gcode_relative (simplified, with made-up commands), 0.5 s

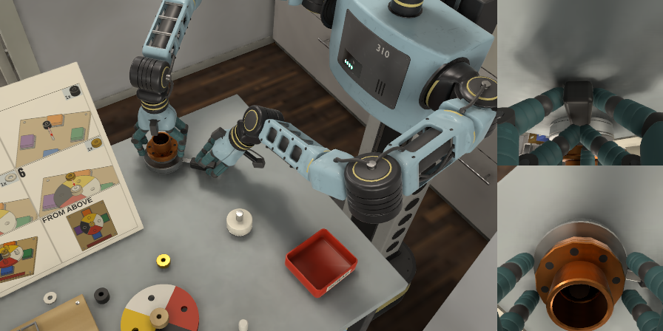R 540 -198 50, 1 0 -100, -84 54 0, 76, tips 19 -46 131, 19 46 131, -19 46 131, -19 -46 131. L 465 -119 26, 41 -46 -79, 74 67 0, 16, tips 19 15 130, 19 -18 131, -19 -5 130, -19 5 130. Camera 796 586 945, -35 -54 -77, -85 52 2

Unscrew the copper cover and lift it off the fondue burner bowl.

T1 G91 G1 X0.8 Y0.5 Z0.5 A0.0 B0.0 C-56.0 S75.5
T2 G91 G1 X0.0 Y0.0 Z0.0 A0.0 B0.0 C0.0 S1.5
